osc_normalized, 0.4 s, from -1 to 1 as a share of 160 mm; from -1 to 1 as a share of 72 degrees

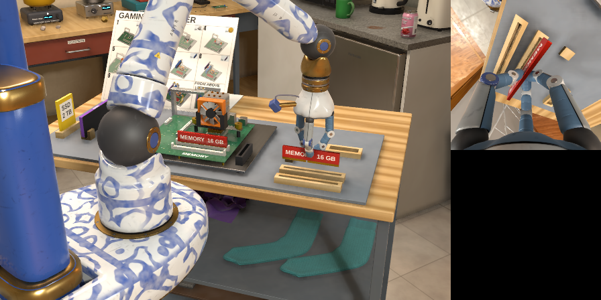R 489 -110 76, -1 0 -100, 93 37 -1, 1, tips 0 -12 145, 4 4 145, -6 4 144. Base. Camera -520 -762 638, 67 61 -43, 67 -74 -2

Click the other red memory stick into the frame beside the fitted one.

[-0.171, 0.420, 0.203, -0.001, -0.003, 0.001, 0.43, 0.000, 0.000, 0.000, 0.000, 0.000, 0.000, 0.000, 0.000, 0.000, 0.000, 0.000, 0.000]
